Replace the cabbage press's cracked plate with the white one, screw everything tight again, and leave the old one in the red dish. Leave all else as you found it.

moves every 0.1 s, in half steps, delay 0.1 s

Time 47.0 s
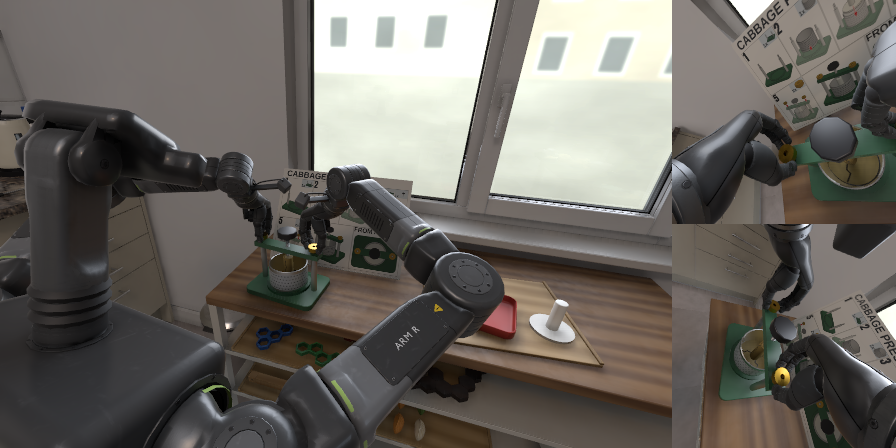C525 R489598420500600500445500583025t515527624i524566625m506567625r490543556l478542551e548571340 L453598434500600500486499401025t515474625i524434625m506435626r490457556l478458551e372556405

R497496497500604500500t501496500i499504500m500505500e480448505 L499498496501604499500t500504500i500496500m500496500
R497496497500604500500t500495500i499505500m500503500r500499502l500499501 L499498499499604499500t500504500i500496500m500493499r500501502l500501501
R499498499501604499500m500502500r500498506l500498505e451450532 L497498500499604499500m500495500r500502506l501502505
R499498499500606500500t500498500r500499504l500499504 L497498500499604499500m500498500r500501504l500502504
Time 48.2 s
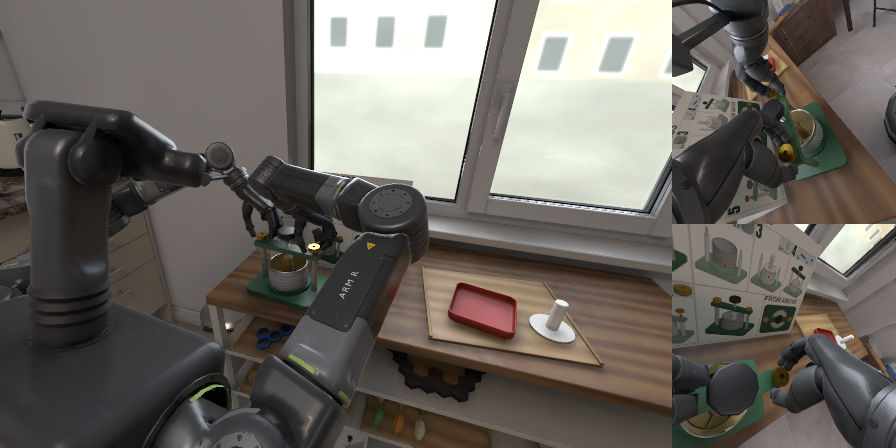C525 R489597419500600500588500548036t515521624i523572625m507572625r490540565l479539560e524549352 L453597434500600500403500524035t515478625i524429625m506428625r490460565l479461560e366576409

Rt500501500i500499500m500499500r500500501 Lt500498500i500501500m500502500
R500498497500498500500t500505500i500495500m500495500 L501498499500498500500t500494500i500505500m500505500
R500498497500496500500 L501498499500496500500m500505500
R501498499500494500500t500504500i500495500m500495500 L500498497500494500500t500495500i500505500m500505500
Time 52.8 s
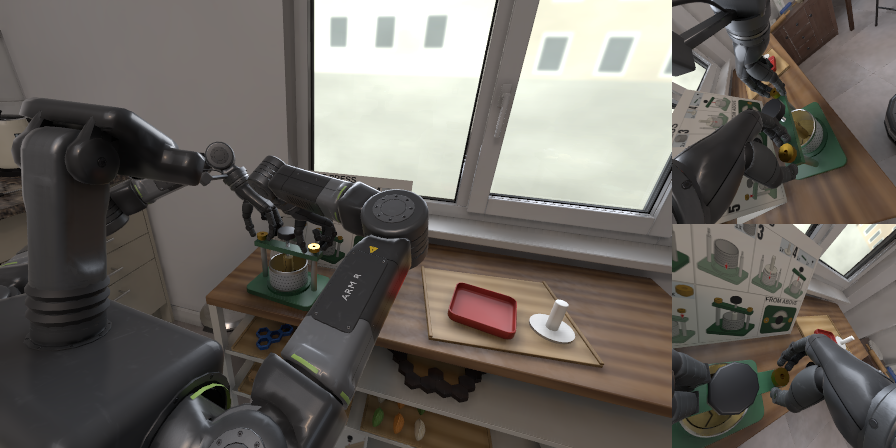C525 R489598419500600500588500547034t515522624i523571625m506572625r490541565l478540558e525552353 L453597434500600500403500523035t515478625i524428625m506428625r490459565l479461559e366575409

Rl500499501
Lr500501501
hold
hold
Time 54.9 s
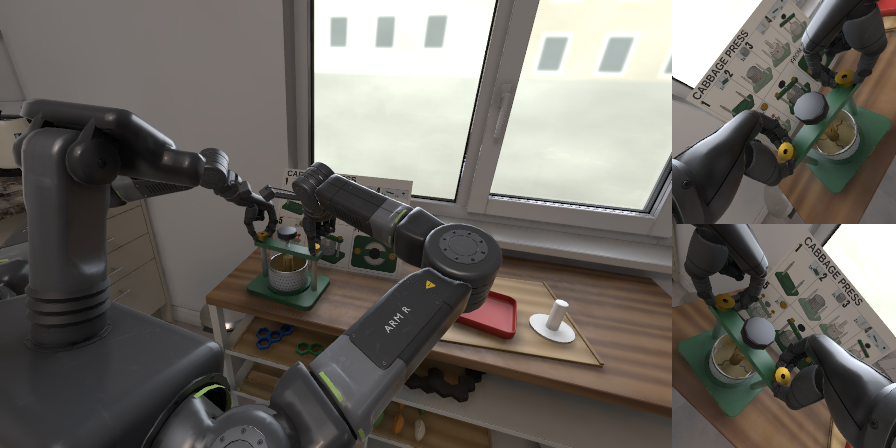C525 R489598419501600499491501600020t516530623i524564625m506565625r490540561l479540554e545559339 L453598434500600499440499420020t514471624i523435625m506436624r490460561l479460555e359565405

R501496499501396501500t500519493i498491497m500490496r500501497l500500498 L503496497500396500500t506469487i498515495m500513494r500499497l500500498e579460503
R500496500501396501500t499517495i498492498m500491497l500501498e490562531 L501496499500396500500t505472489i498513496m500511495l500499498
R500496500500400503500t499514496i499493498m500493497e473564547 L501496499500398503500t505478492i498510497m500509496e594454493
R500498500500430503500t499513496i499494498r499501499l500501499 L501494499500428503500t505480493i498509497m500507497r499499499l500499499e571460489
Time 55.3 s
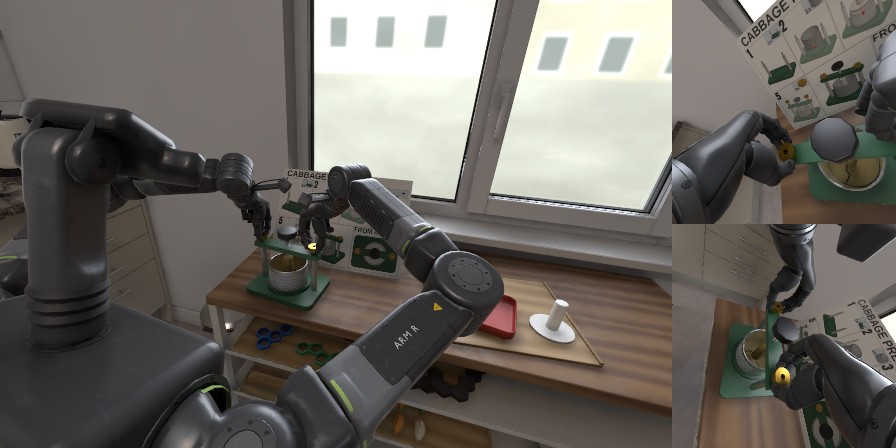C525 R489597419501600500427500568021t516529624i523564625m506565625r490541558l479540552e548570340 L453598434501600500508500400020t514471624i524435625m506436624r490459558l479460552e373558406

R499498499501468501500t499512496i499495498m500494497l500501499 L501494499501468501500t505482494i499508497l500499499
Rt499514496r500501499 L500496500500492500500i499508498m500506498r500499499
Rt500520493i499491497m499490496r500502499 Lr500499499
Rt501529489i498487496m499486495 Lt504481494m500507497
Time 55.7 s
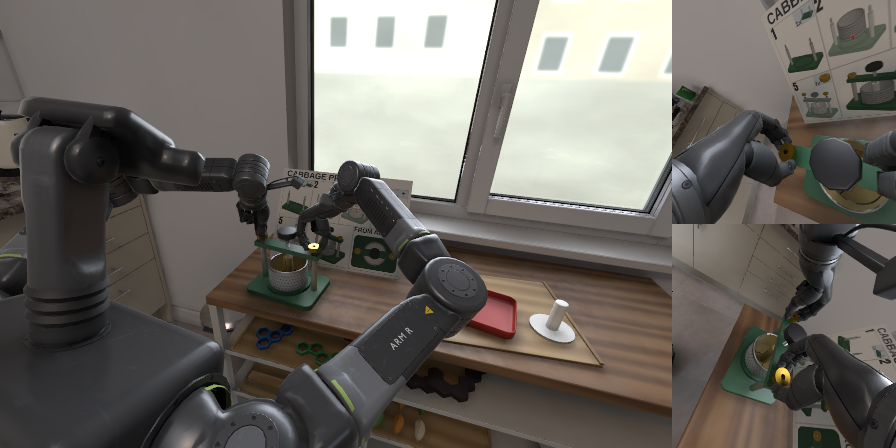C525 R489598419500600501413499550021t516529624i523564625m507566625r490542556l478541551e545575345 L453598434500600500531500405021t514471624i523434625m506436624r490458557l478458551e381553404

Rt502530488i498486496m499485494 L499498499500500500500t504480494i499509497r500499499
Rt502531487i498485495m499484493
Ri498485495
Rl500501500
L499498499500500500500
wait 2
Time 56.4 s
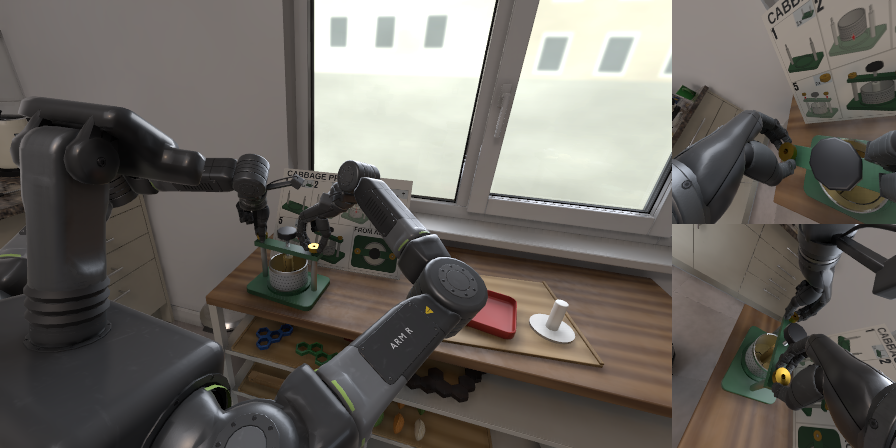C525 R489598419500600500414499550019t516530624i524563625m505565625r490543556l478542551e545575345 L453598433500600501531500405021t515471624i524434625m506436624r490457556l478458551e381553405

hold
R499496501499510499500t501525491i498488496m500487495 L500496500499512501500t502484495i499508498m500506498
R499496501499526499500t500510498i499495499m500495499 L503496500499528501500t501494498i500503499m500502499
R500496500500558500500t500499500i500501500m500501500 L503496500500558500500t500501500i500499500m500499500
R500498500500588500500 L501496499500586500500t500501500m500499500e426522503
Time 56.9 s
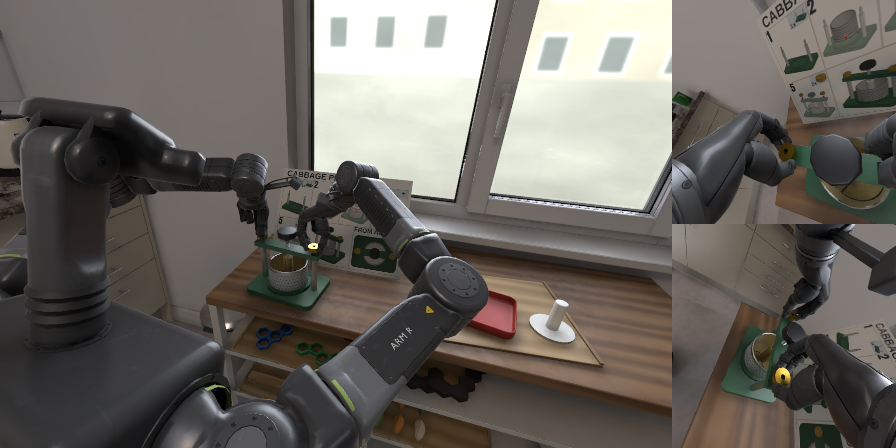C525 R489597419500600500418500557020t515529624i524563625m505565625r490543556l478542551e545575344 L453598434500600500523500403021t515472624i524434625m505436624r490457556l478458551e379553405

R501498499500602500500t500499500i500502500m500502500 L499496499500602500500t500501500i500498500m500498500
R499498499501604499500t500499500i500502500m500502500 L497496497499604499500t500502500i500497500m500498500
R499498499501604499500t501495500i500505500m500505500r500499501l500500501e481450506 L499498499500602497500t500504500i500496500m500497500e434542499
R497498497500606500500t500495500i499505500r500498503l501498503 L499498499501604499500i500499500
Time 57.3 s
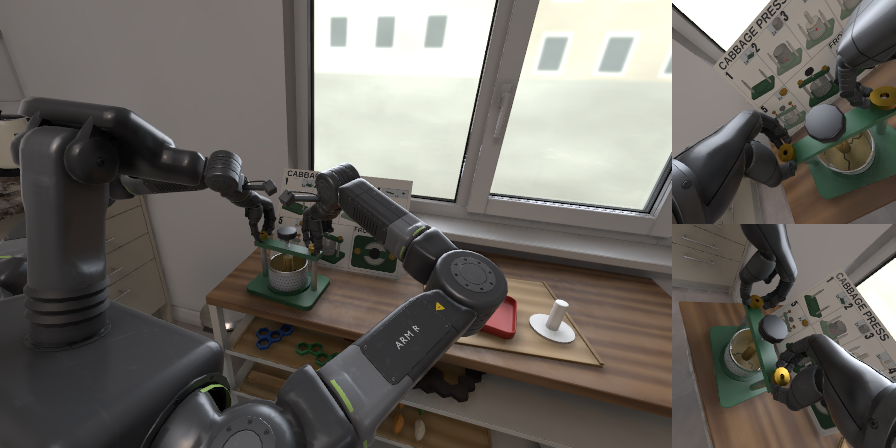C525 R489597419500600500469500595026t515526624i525567625m505567625r490543556l478542551e548568339 L453597434499600499459499409027t515474624i524432625m505433625r490457556l478458551e364559405

R499496499500606500500m501503500r500497504l501497504 L499498499500604500500m500498500r500500501l500500501
R499496499500606500500r500499506l500499503e439462546 L499498499499606499500i500499500m500498500r500500503l500501504
R499498499500606500500l500499502 L500498500499606499500t500501500m501498500r500501504l500501503e516554515
R499498496499610499500r500500502l500500502e416460550 L499498499499610499500r500502506l501502505
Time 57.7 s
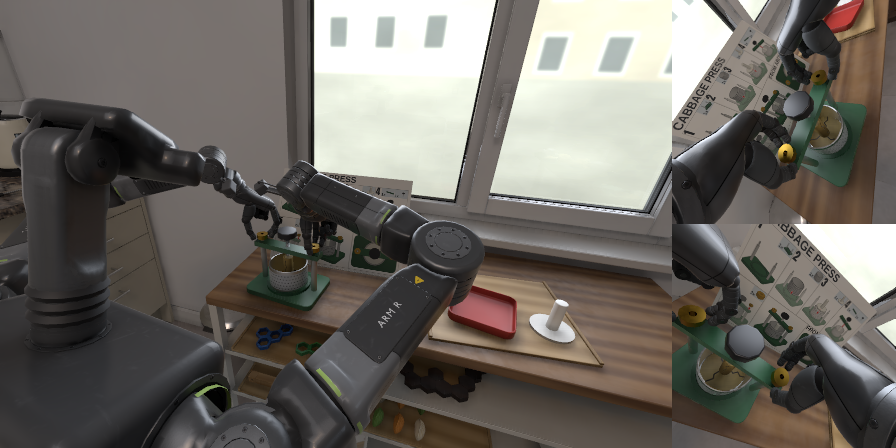C525 R489597420500600500541500591035t515522624i524572625m506572625r490540561l478540555e540559345 L453597434499600500409499459032t515477624i524430625m505430625r490457557l478459552e358567405

R499500496499600499500r500500502 L500500497500600500500i500499501r500501504l500500503
R500496497499562499500r500500502l501500502e440458520 L502496496501562499500r500499503l500500503e535512509
Rr500500502 L502498496501524499500r500500502l500500502e524514508
R502494496500504500500r500500502l500500502 L502496496500504500500r500500502
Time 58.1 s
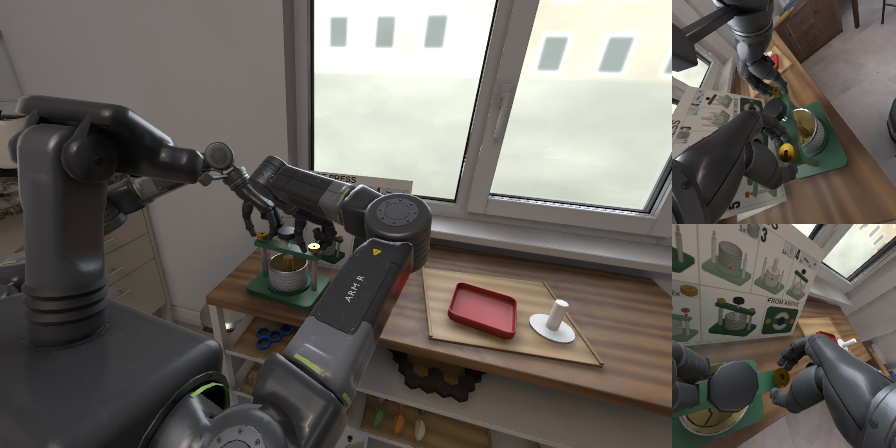C525 R489598420500600500587500549035t515521624i524572625m506572625r490541564l478540557e525552353 L453598434500600500402500522034t515478624i524428626m506428625r490459563l478460557e366574408

Rl500500502
Lr500501501l501500501
Rt500501500i500499500m500499500 Li500502500r500501502l501501501
R500498497500498500500t500504500i500496500m500495500 L499498499500498500500t500496501i500506500m500504501
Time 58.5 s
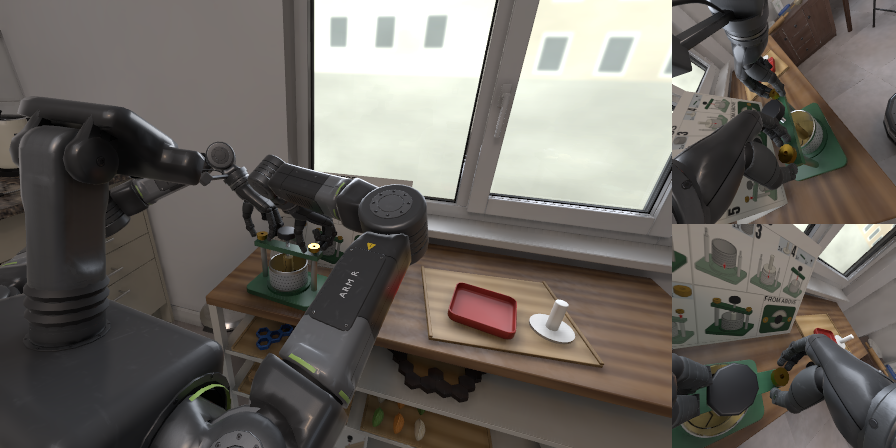C525 R489597419500600500588500547035t515521624i524572625m506572625r490541566l478539559e524550352 L453597434500600500403500524034t515478624i524428626m506428625r490459565l478460559e366575409

R502498496500496500500i500496500 L500498497501496501500i500506500
R502498496500494500500t500504500i500495500m500495500 L500498497501494501500t500496500i500505499m500505500
R500498497500492500500t500504500i500496500m500496500 L500496497500492500500m500502499
R500498497500466500500i500501500 L500496497500466500500t501487497i499507498m500506498r500500498l500500499
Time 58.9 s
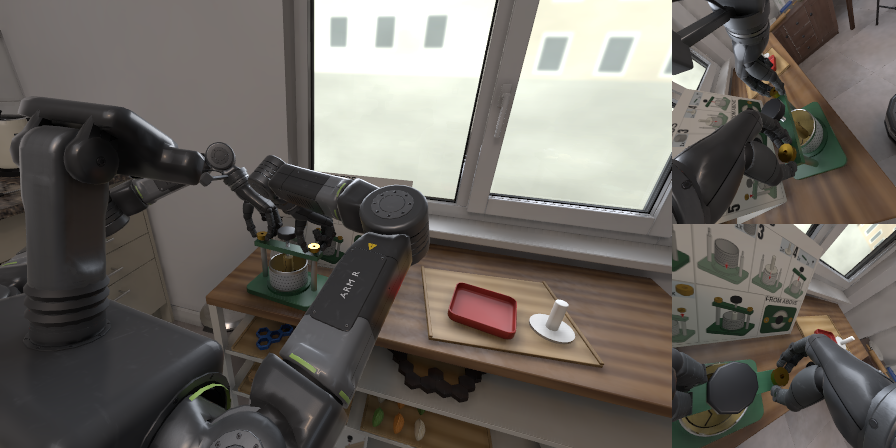C525 R489597419500600500587500549027t515525624i524568625m506567625r490541566l478539559e525550352 L453598434500600500402500522026t515474625i524434626m506433626r490460566l479461559e366575409

R499498499500428500500t500501500i500498500 L500496497500428500500t502478493i498512497m499510496r500500497l500500497
R500498497501402501500t501516495i499490497m500491496r500500498l500500499e577524457 L500496497501402501500l501500497
R502498496501392501500t502528490i498485496m499486494r500500497l501500497 L500496497501392499500t502478493i498512497m500511496r500500497
R502496496501392501500t502531487i498485494m499484492r500500497 L501496499501392499500t502477492i498514495m500512495r500500497l501499497e493454490
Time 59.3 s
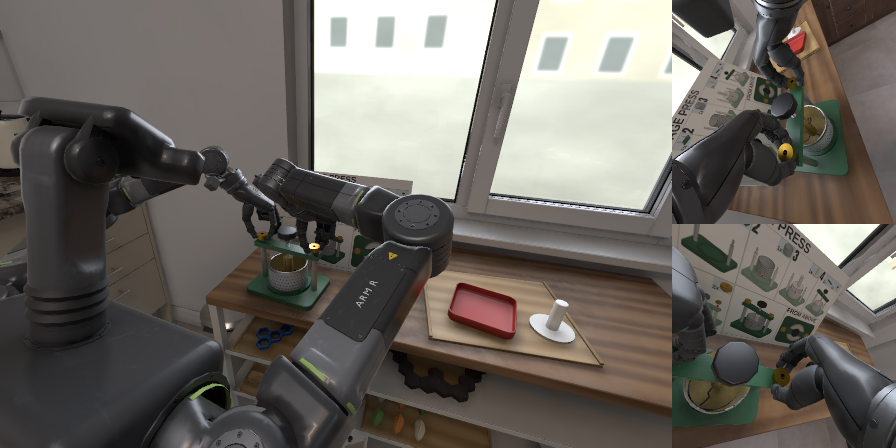C525 R489598420500600500559500581022t516528624i524565625m506566625r490541566l478539559e534552347 L453598434499600500402499480021t515471624i524436625m506434625r490460564l479461557e359572407

R503496497500392500500t502533486i498483494m499482492r500500497l501501497 L501496499500392500500t503476491
R501496499500392500500t502530488r500500497e545544469 L500496497500392500500t503477492r500500497l500500498
R501496499501394501500t501528489i498485495m500483493r500500497l500500498 L499496499500394500500t503478493i498512496m500511496l500500498
R501496499500396503500t500523492i497489497m500487495r500500497l500500498 L499496499500396500500t502482494i498510497m500509497r499500497l500500498e573460503
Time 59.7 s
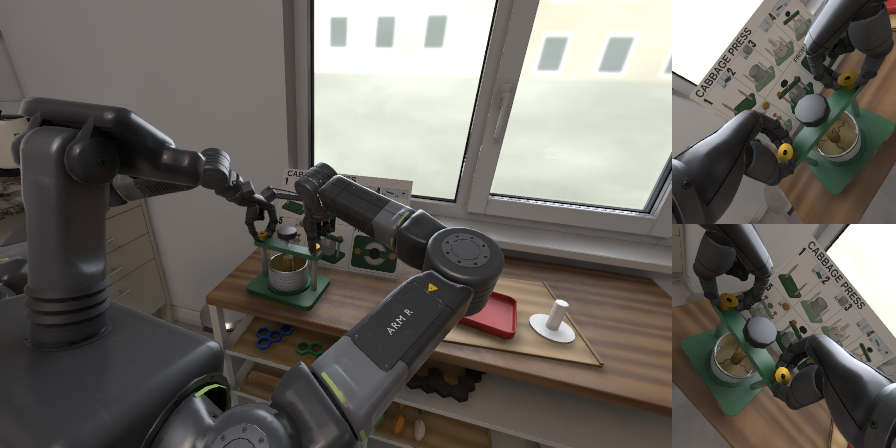C525 R489598419501600499487501599019t516530624i524564625m505565625r490541562l479540555e546561339 L453598434500600500443500418020t515471624i524436625m506434625r491460560l479460554e361563405

R501496499500398503500t500518494i498492498m500490496l500500498e496562525 L500496497500396500500t502484495i498509497m500508497l500499498
R500496500501396501500t499514496i498493498m500492497r500501497l500501498 L500496497500396500500t501490497i498506498m500505498r500499498
R500498500501418501500t498511497i499494499m501493498l500501498 L500496497500418500500t501493498i498505499m500504499l500499499e577472495
R499496499501456501500t498510497i499495499m501494498e480524526 L499496499501456501500t501492498i498506499r500499499l500499499
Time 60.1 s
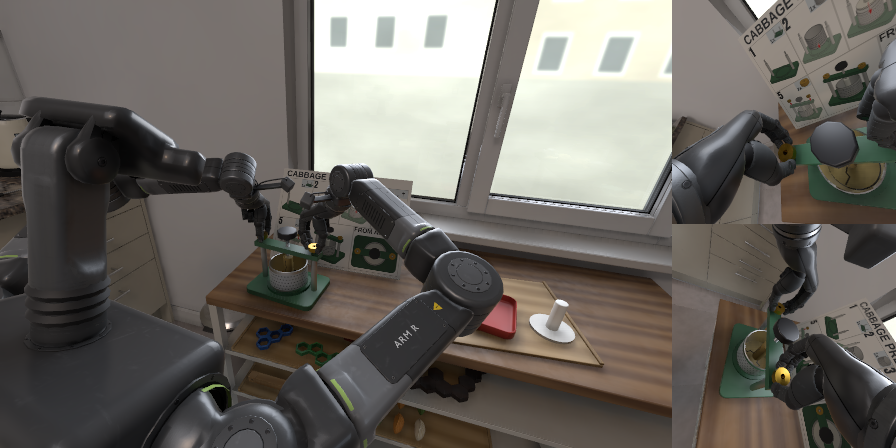C525 R489597419500600500425500566021t517529624i524564625m505565625r490541558l479540553e547571342 L453597434500600500512500401021t515471624i524436625m506434625r490460557l479460552e377556406

Rt498509498i499496499r500501499l500501499 L497496497t502489497i499507498m499506498r499499499
R499498499t498508498m500494498 Lt502487497i499508498r499499499l500499500
Rt498505498i500498499m500496498r499501499 Lm500507498r500498499
R499498499499502499500t498505499m500497499 L499498496499502499500t501489497i499506498m500505498r500499500
